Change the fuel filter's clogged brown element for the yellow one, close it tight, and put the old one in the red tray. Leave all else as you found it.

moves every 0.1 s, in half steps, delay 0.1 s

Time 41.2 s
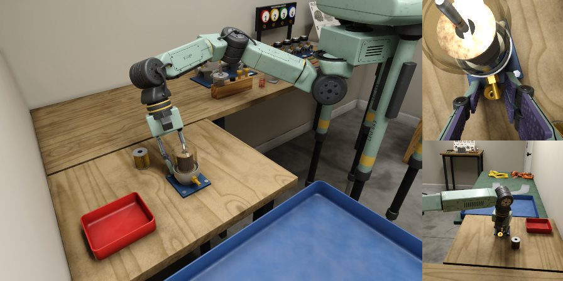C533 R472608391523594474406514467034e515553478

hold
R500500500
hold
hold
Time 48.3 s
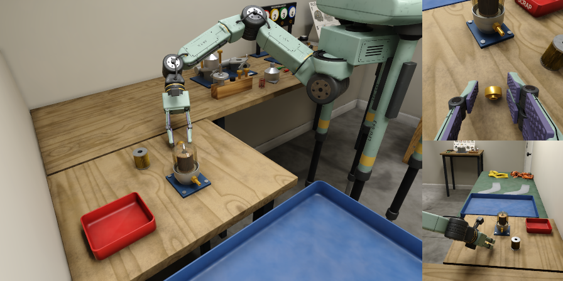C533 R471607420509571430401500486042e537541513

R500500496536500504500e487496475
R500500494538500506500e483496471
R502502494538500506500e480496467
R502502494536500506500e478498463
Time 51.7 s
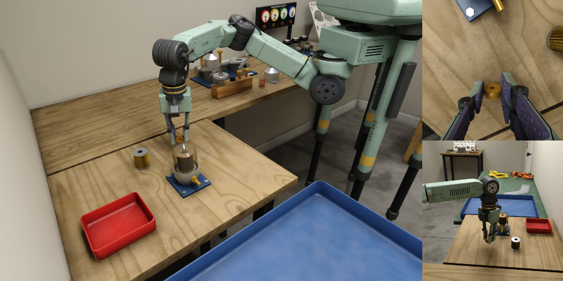C533 R471602416496600504400497496024e521545489

R493494486470526507500e492556550
R491498486470524507500e500542544
R491500486470524507500
R491502486470526507500
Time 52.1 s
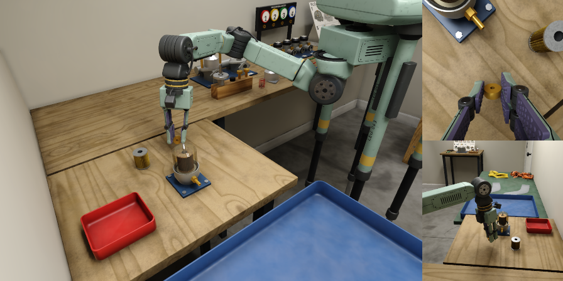C533 R469601414490598484401492515024e520555500

R493504488470526505500
R496510492470524505500
R496512496470524507500
R498512498470524507500
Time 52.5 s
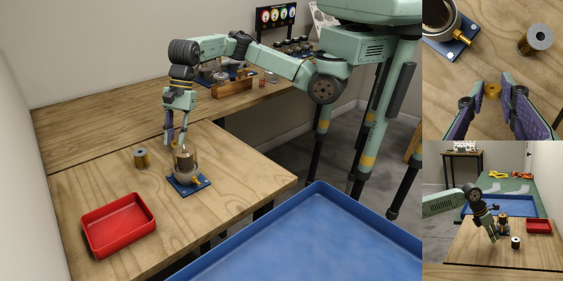C533 R468603412481592466406493535024e523560509

R500512498470524507500
R500512498472524507500
R500512498474520505500
R500510498480516503500
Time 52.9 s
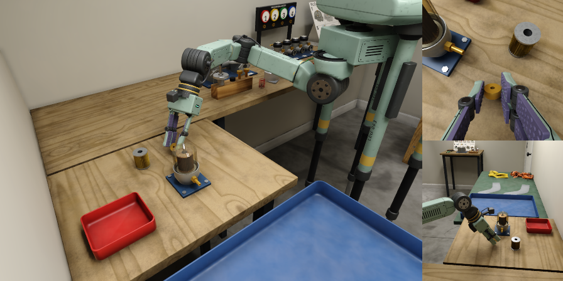C533 R468605411468582452415497552024e528566519

R498514500488510503500
R500520500
hold
R500506500
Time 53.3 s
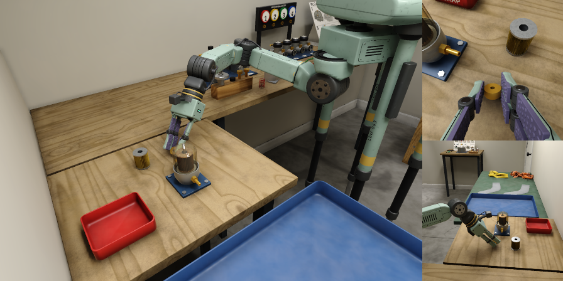C533 R468608411464578448418500557024e530570523

hold
hold
R500500500500500500513
hold
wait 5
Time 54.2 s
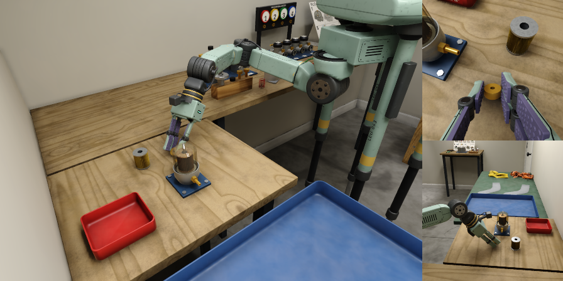C533 R468609411464578448418500557026e530571523

hold
hold
hold
R500478500502500500539
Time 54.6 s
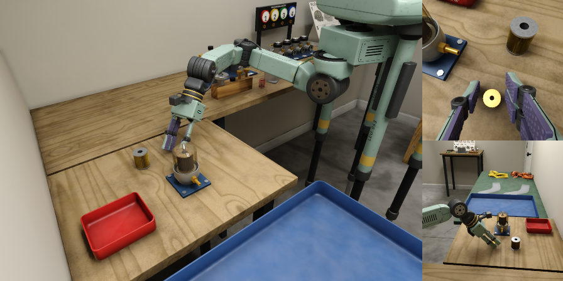C533 R468609411464578448418500557037e530571523

R500456500502502498500
R506430494504508496500
R509416486506514494500
R521412469508518494500
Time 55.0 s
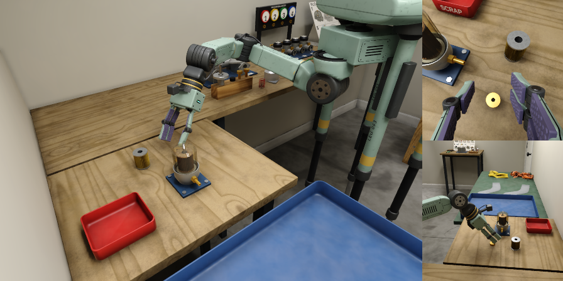C533 R468598410464579451420501560057e530565521

R532420454508518492500e479448441
R541434438508518492500e462474424
R545456428508518492500e452498414
R546478418510518494500e454496404
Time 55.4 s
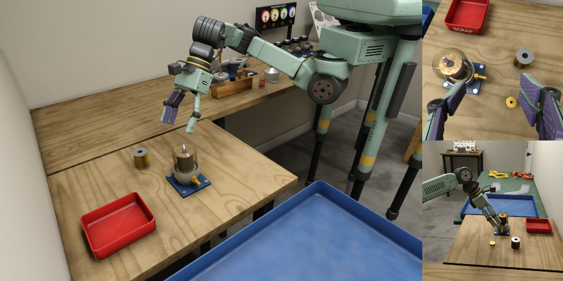C533 R475582400463584461429501570076e526554510

R542498416508518494500e457500402
R525524431508516494500e464512416
R508544448506512494500e473518435
R490554466504510496500e482520461
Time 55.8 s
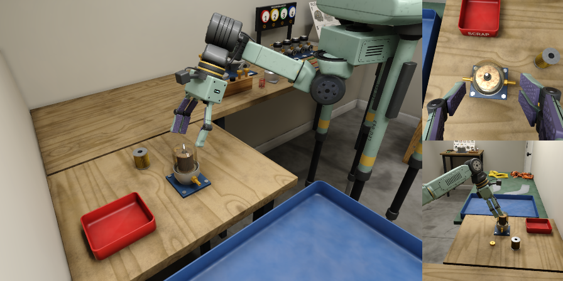C533 R483584384463588471438500578076e517555490

R483552479502506498500e487520475
R481544487e491518488
R486532493
R494516496500500500500
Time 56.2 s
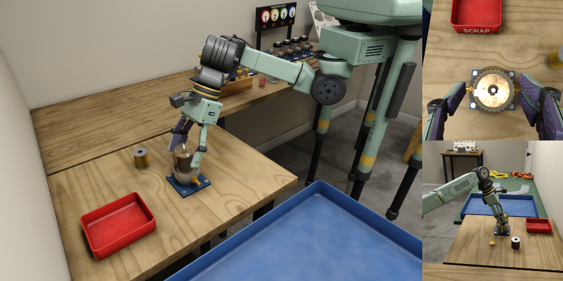C533 R479594380464589473441500581076e514559483

hold
hold
hold
R500500500500500500477
hold
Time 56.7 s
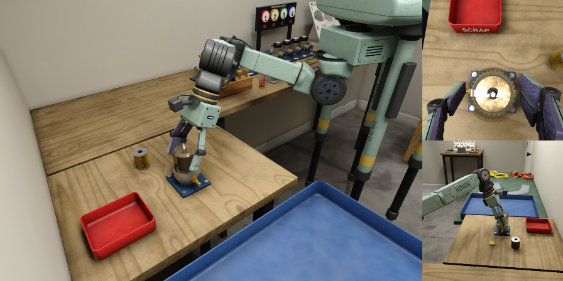C533 R479595379464589473441500581076e513560483

hold
hold
hold
hold
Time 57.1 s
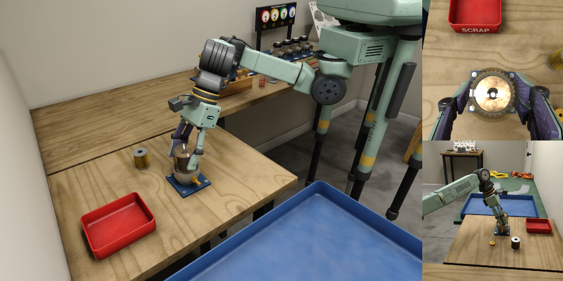C533 R479595379464589474441500581059e513560483

hold
hold
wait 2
R500488500
R500474500
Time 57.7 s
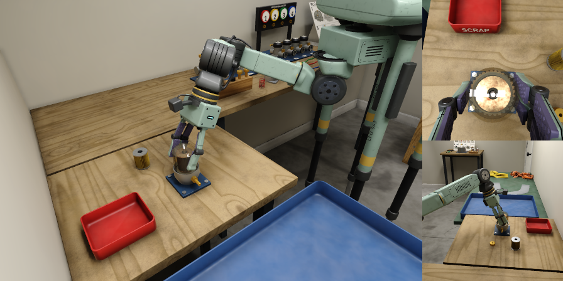C533 R479595379464589474441500581059e513560483

R500458500
R500446500
R500432500
R500426500
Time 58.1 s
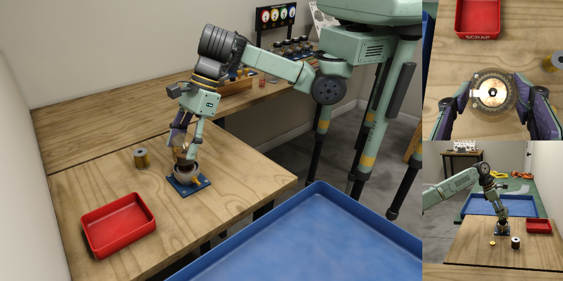C533 R479586379464589473441500581059e514556482

R500438500
R500458500e499496488
R500480500e496506492
Re496506496
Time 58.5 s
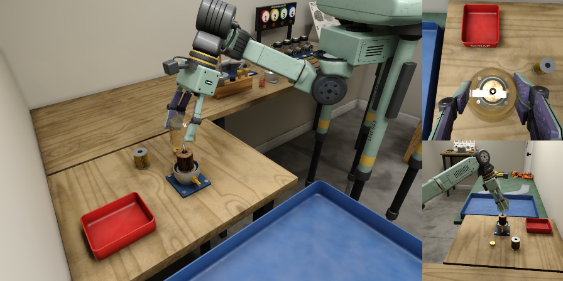C533 R479574379464589473441500581059e516551479

hold
hold
R518500503
R542498508500498500500
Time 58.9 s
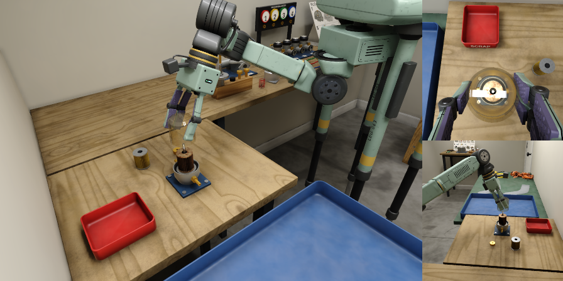C533 R479574379464589474441500581059e515552479

R567502511500496500500
R585514514500494500500
R587532516500494500500
R585546514500492498500
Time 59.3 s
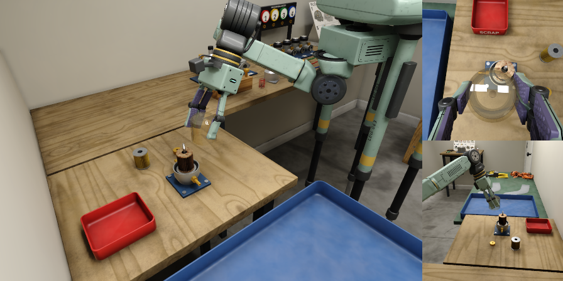C533 R494576382463589472439500579059e517551483

R573562513502492498500
R560576509502492498500
R546588508500492498500e491540516
R528588505500494498500e489544513
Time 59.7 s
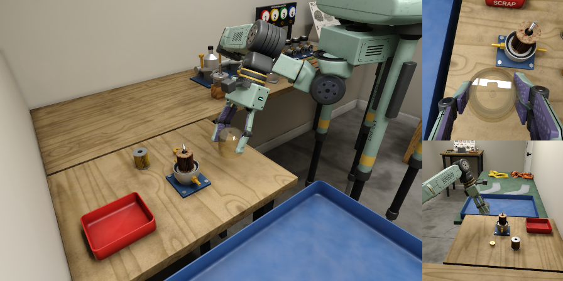C533 R508590384465589471435499576059e516555489

R514578503500494498500e490540510
R506560500e492532506
R502538500500498500500
R500524500
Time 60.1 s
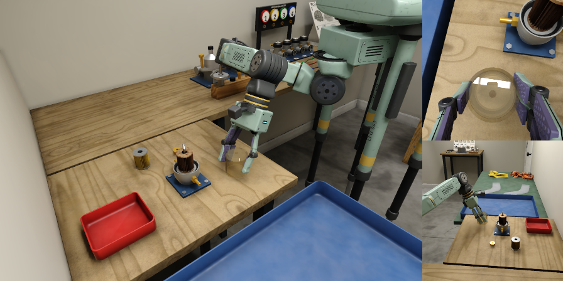C533 R511605384467589469432500573059e514563491

R500512500
hold
hold
R500502500500500500515
hold
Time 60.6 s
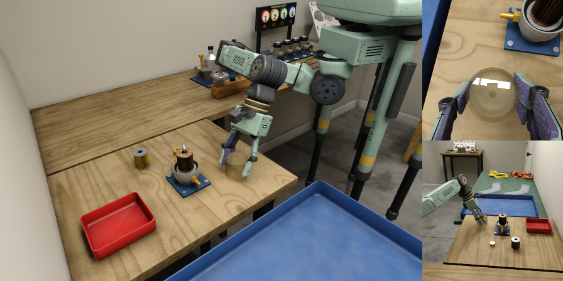C533 R511607384467589469432500573059e514564491

R500502500
hold
hold
hold
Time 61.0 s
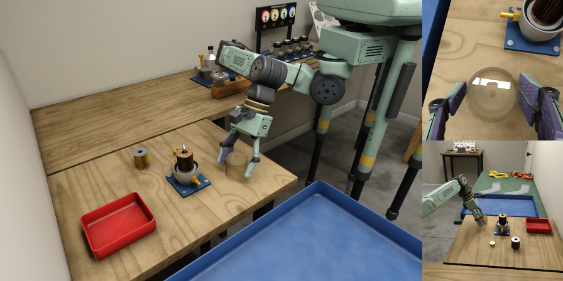C533 R511607384467589469432500573074e514564491

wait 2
R504476504
R506452508
R504434510500502502500
R496428508498504502482
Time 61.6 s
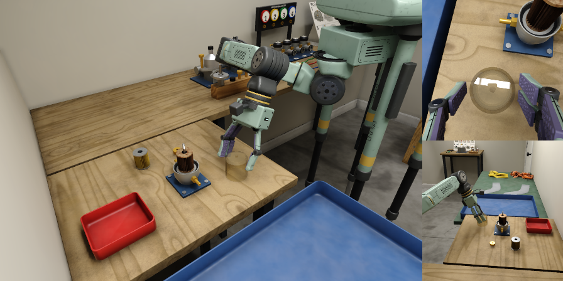C533 R512601386466589469432500573074e515562492

R466426504496508502500
R434434499496508504500
R408452494498508504500
R399472489498508504500
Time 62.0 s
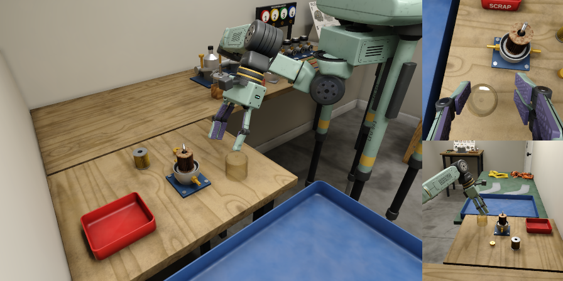C533 R503586386463587469436500577059e517556492

R403498484496508504500
R413520480496508506500e485522481
R435542477496506504500
R459554478498504504500
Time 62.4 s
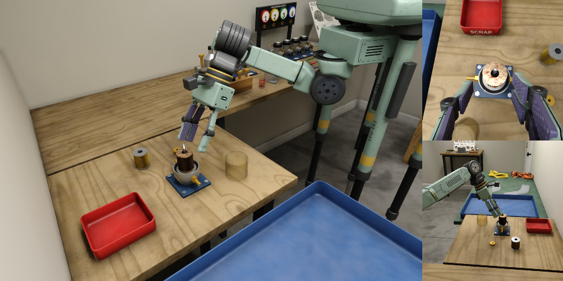C533 R484586383459586470440500580056e515558489

R477548483
R485534487498502502500
R492518492
hold
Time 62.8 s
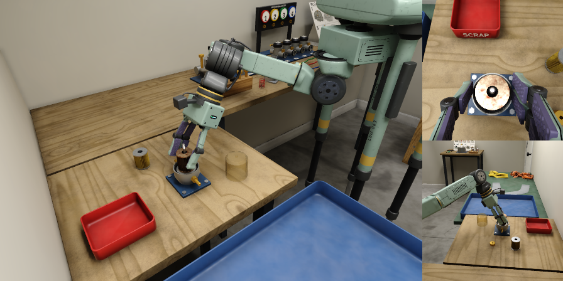C533 R479595379458585469442500581056e513562486

hold
hold
R502500500500500500473
hold
hold
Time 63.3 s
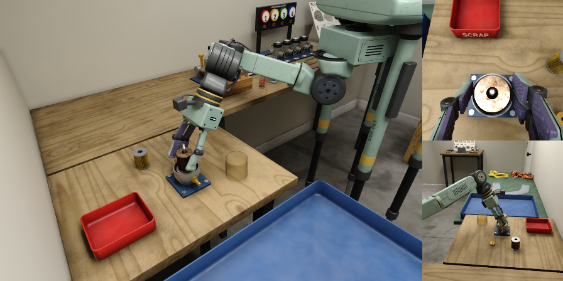C533 R479596379458585469442500581054e513563486

hold
hold
hold
hold
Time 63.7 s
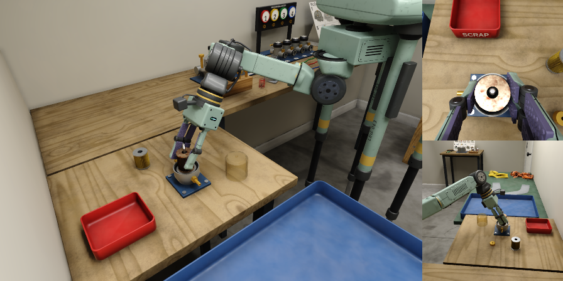C533 R479596379458585469442500581040e513563486

hold
hold
hold
R500494500
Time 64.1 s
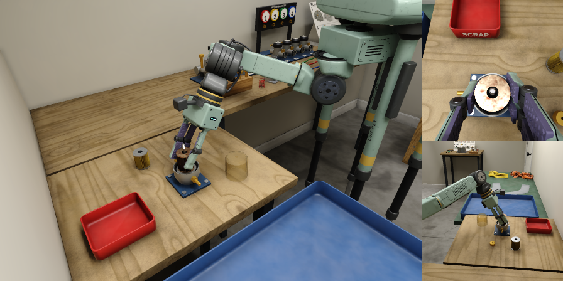C533 R479596379458585469442500581039e513563486

R500486500
R500478500
R500470500
R502464500
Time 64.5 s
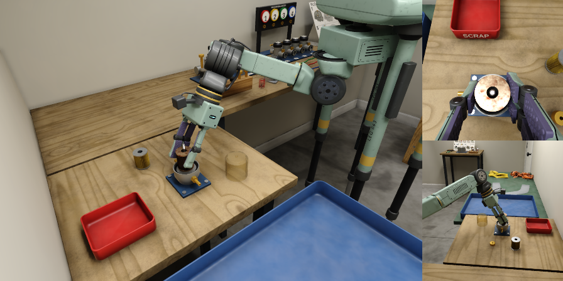C533 R479593379458586470442500581039e513562486

R500464500
R500446500
R500426500
R500432500
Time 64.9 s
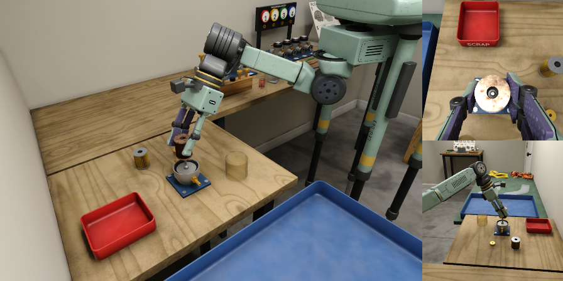C533 R479583379458585469442500581039e514558484

R500450500
R500476500
hold
hold
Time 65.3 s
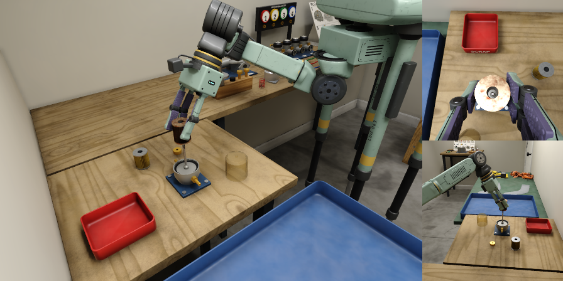C533 R479574379458585469442500581039e516553482

hold
R485498485
R466496466
R447498444500498500500
R435502431
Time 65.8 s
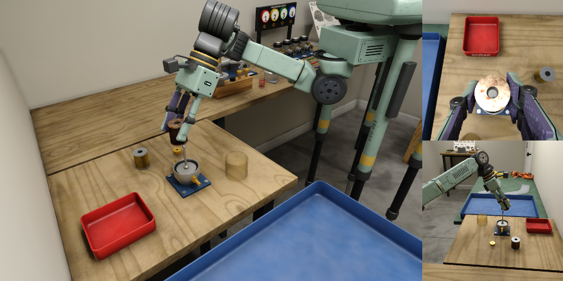C533 R476574376458586469442500581039e515552478

R428506425500498502500
R424514421
R426526423498498502500
R431536427
